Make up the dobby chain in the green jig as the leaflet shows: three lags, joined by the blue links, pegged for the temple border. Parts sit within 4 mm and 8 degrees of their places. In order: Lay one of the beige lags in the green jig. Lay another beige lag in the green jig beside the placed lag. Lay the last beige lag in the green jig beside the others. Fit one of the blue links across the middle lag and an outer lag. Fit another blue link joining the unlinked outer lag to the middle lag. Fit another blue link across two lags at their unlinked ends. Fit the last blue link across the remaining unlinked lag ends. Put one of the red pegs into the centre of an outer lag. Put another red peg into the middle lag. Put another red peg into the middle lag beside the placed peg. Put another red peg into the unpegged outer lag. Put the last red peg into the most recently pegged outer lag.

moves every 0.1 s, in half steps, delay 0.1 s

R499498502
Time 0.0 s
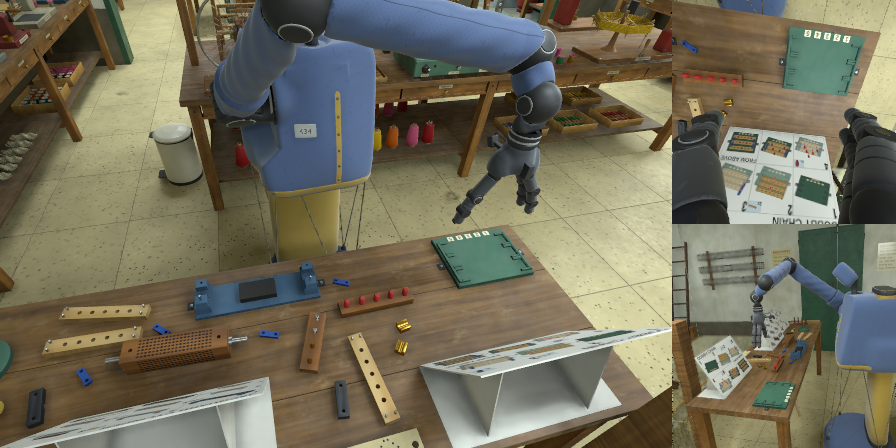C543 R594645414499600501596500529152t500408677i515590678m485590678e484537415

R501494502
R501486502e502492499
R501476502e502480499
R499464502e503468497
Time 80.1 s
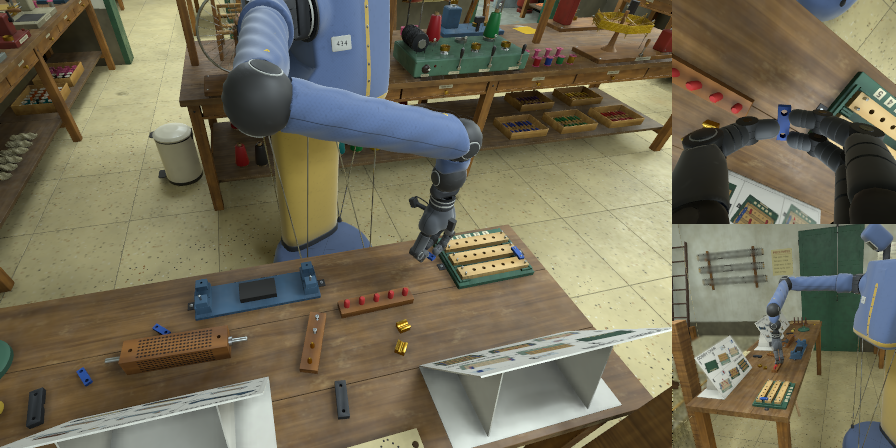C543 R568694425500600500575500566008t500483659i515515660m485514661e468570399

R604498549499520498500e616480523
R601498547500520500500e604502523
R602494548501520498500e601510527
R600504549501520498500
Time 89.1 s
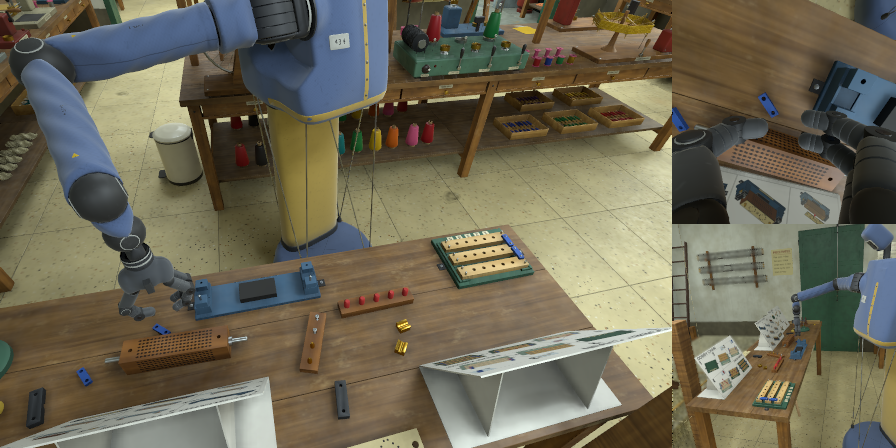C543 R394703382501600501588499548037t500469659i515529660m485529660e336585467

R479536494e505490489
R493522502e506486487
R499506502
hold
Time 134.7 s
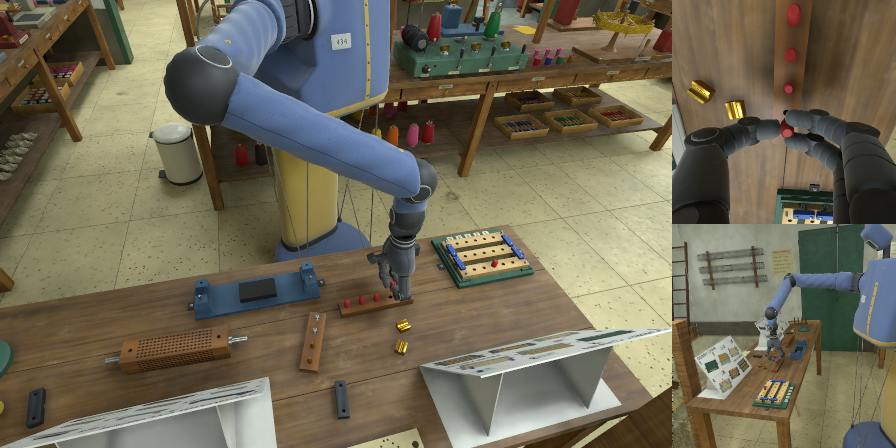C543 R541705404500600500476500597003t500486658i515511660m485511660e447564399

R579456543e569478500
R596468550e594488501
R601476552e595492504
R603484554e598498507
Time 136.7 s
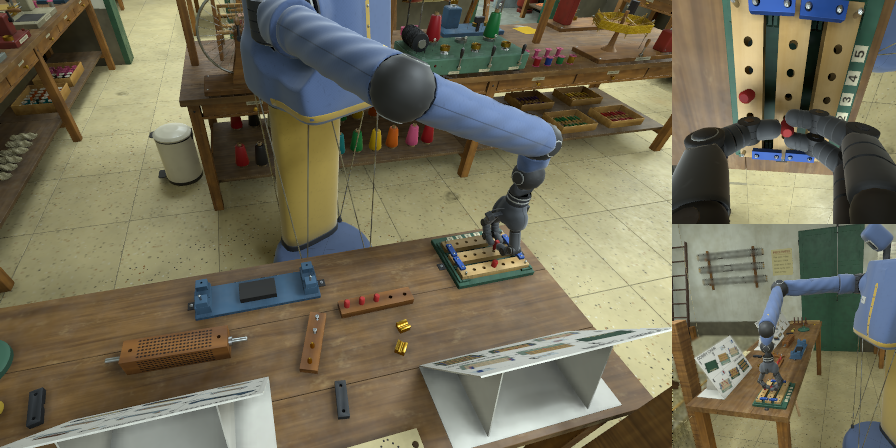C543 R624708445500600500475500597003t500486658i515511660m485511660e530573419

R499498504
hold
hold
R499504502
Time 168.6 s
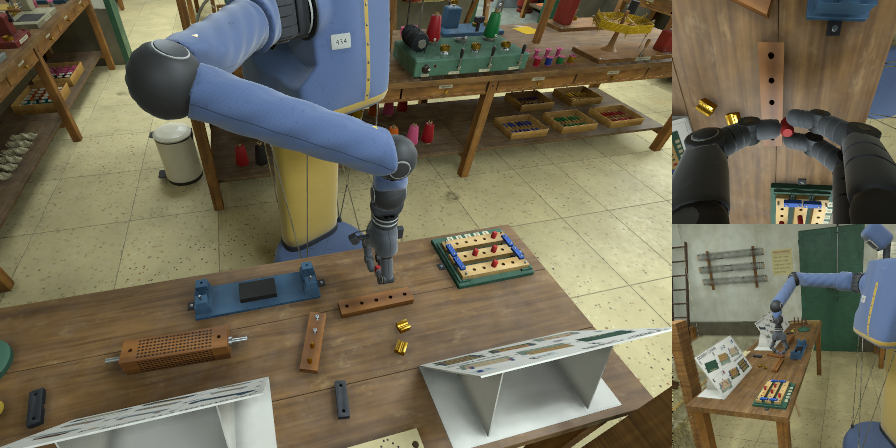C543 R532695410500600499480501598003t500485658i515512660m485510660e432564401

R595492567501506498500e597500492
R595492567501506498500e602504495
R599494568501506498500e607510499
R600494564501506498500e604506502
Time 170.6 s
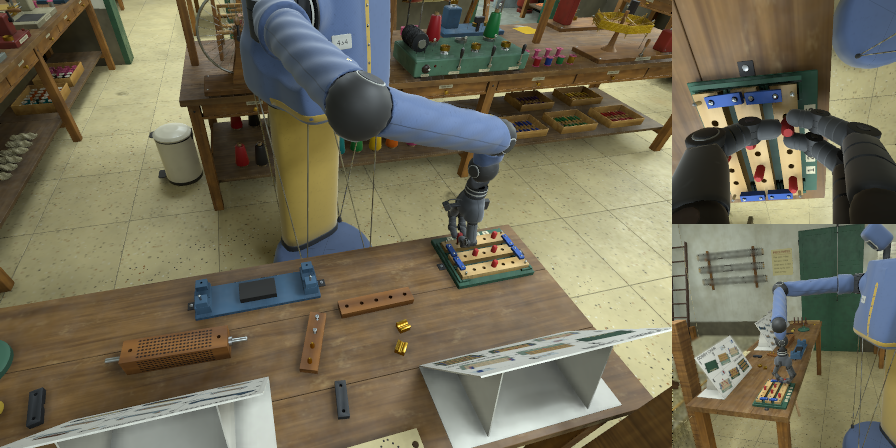C543 R598708453500600500493500600002t500486658i515512660m485510660e510577409

R498510501
R498514501e506506500
R499512502e508504500
Ri500497498e506506502
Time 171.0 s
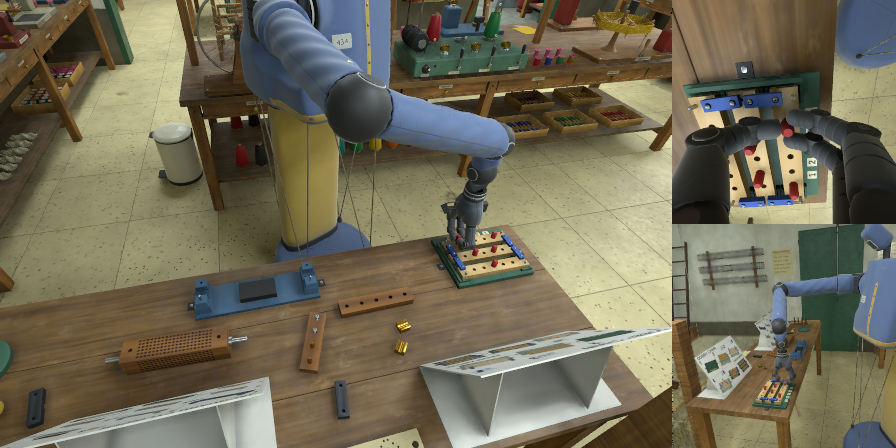C543 R597710452500600500493500600002t500486658i515512660m485510660e510578409

R501500504
hold
hold
R501504502t500501500i500498499m500499500
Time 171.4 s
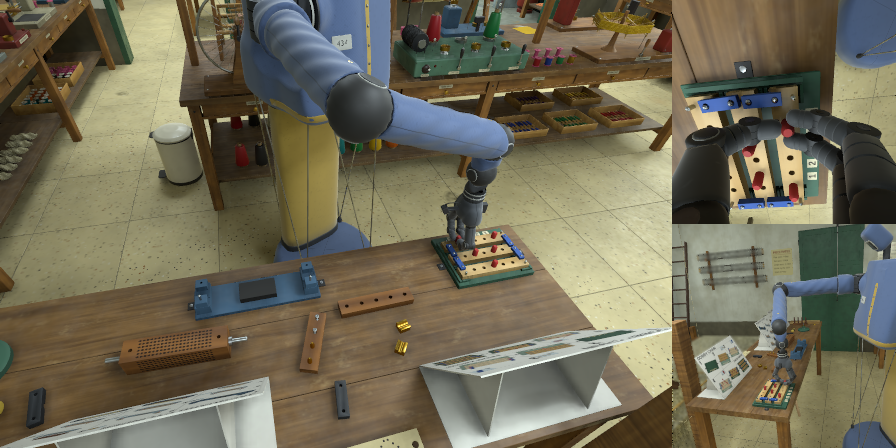C543 R597711453500600500493500600002t500486658i515512660m485510660e510578409

R501508502
R501510502
R499508502
R499504504
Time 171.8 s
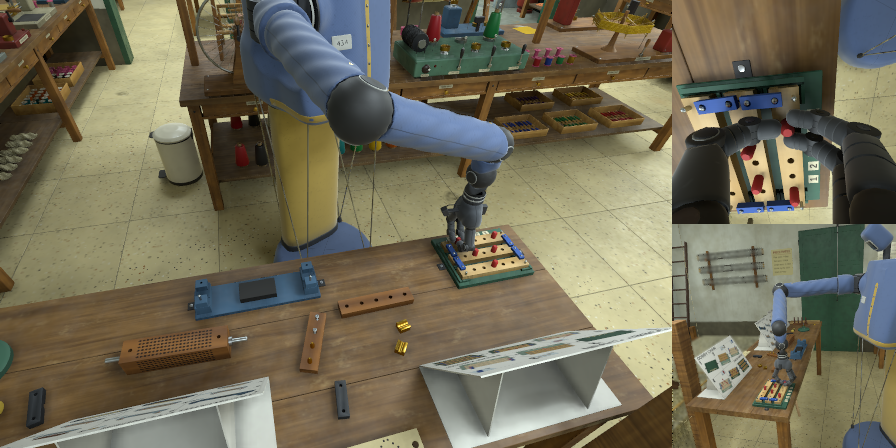C543 R598713452500600500493500600002t500486659i515512660m485510660e511580409

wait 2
Rt500502499
hold
Rt500501500i500499500
Rt500499500i500501500m500501500
Rt500497500i500502500m500503500
Rt500496500i500504500m500504500
Rt500495500i500505500m500505500
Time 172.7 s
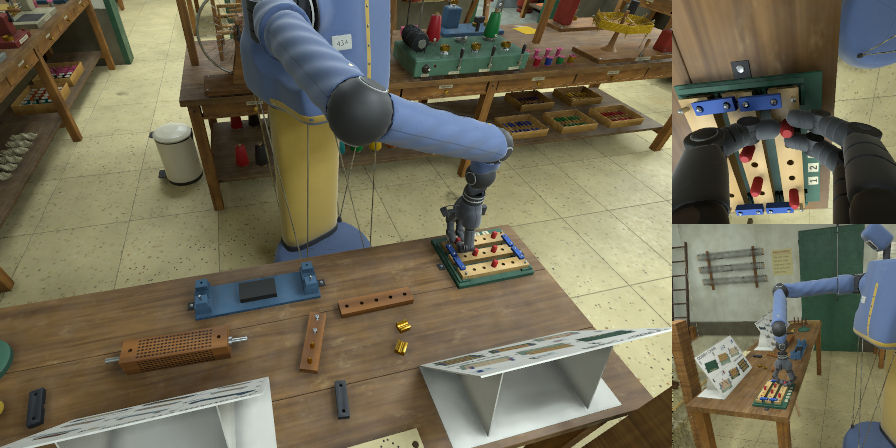C543 R597713453500600500493500600006t500484659i515513659m485512660e511580409

Rt500496500i500506501m500507500
Ri500503501m500505500
hold
Rt500501500i500501500
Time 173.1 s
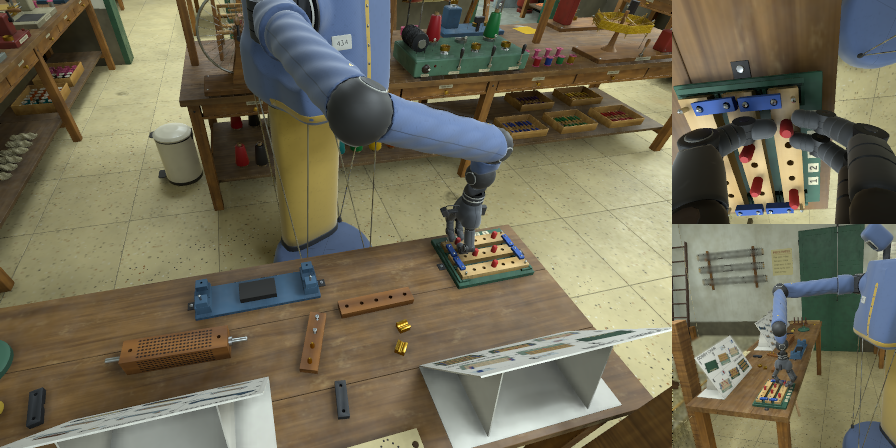C543 R597714453500600500493500600016t500479659i515518660m485518660e511580409

R501494502
R499478502
R499458502t500496500i500504500m500504500
R499436502t500487500i500512500m500512500
R503420503t500482504i500520507m500520507
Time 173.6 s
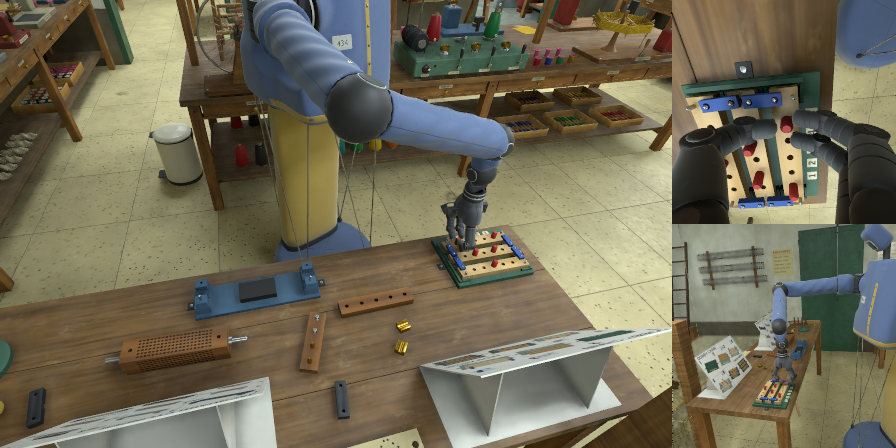C543 R597709453501600500493500600017t500480659i515519660m485519660e510578409

R515402505t500482512i500523517m500523517e503438503
R532396506501500502500t500484516e521430513
R558404507t500491511m500507508e549410530
R576426511e564424538
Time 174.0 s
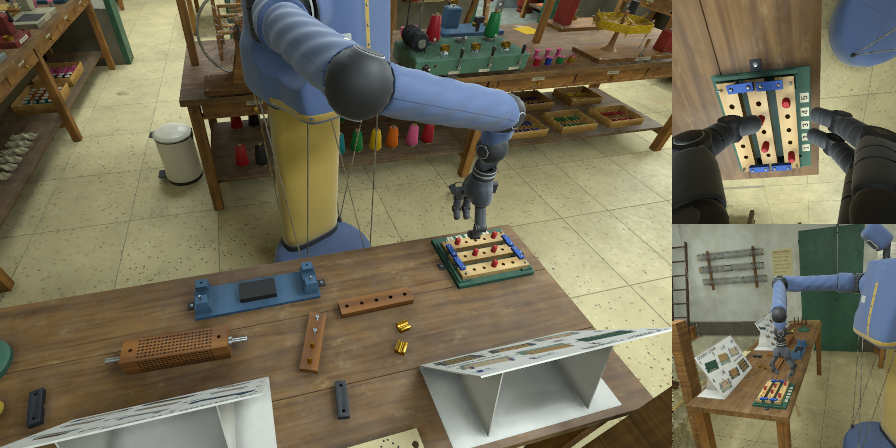C543 R601690453501600500493500600064t500458670i515545675m485545675e510565409

R581442510t500496502
R571460507t500500499
R555472504t500500499
R536484505
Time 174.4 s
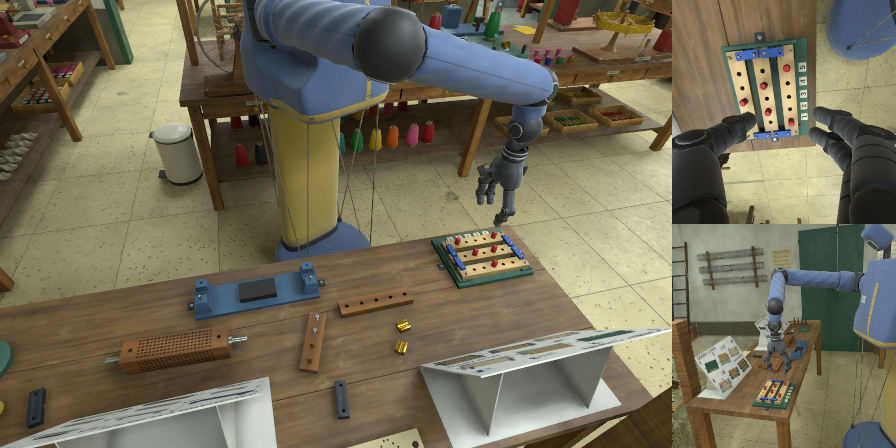C543 R617678454500600501493499600071t500452676i515546677m485545677e523553417

R518492503
hold
hold
hold
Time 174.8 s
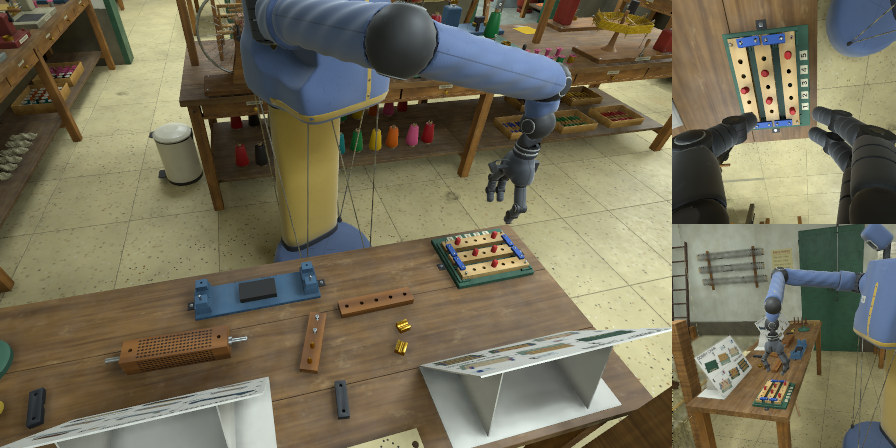C543 R621676454500600501493499600070t500453675i515546677m485545677e526553419

hold
hold
hold
hold
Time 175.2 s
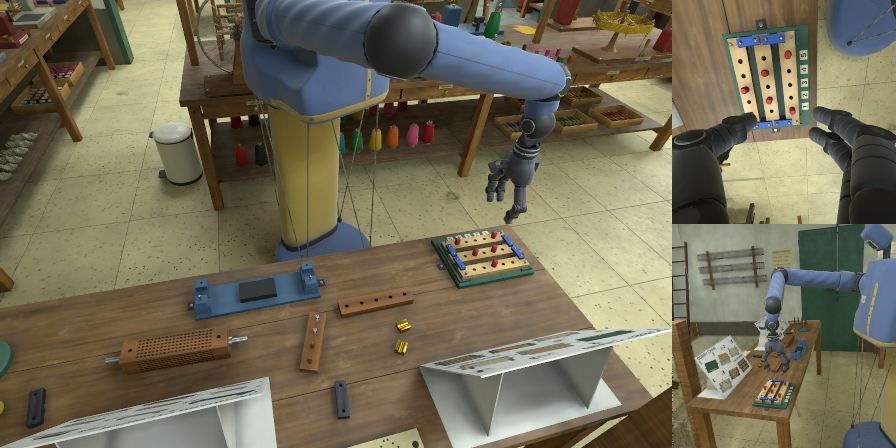C543 R621676454500600500493500600070t500453675i515546677m485545677e526553419

hold
hold
hold
hold
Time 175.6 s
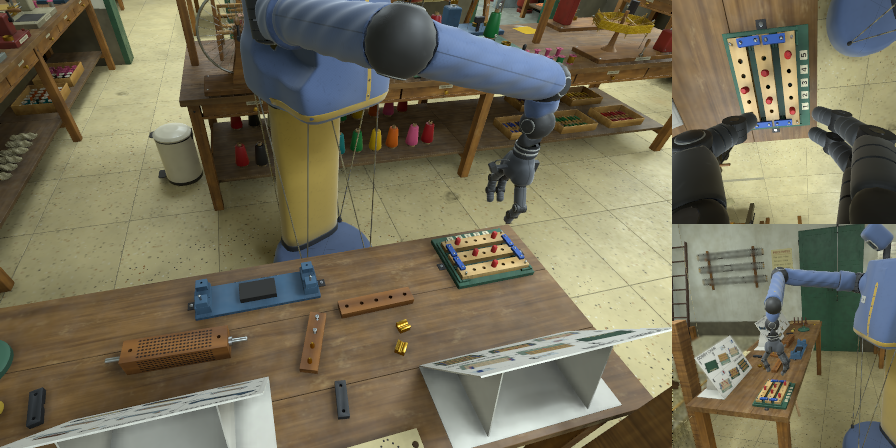C543 R621676454500600500493500600070t500453675i515546677m485545677e526553419

done
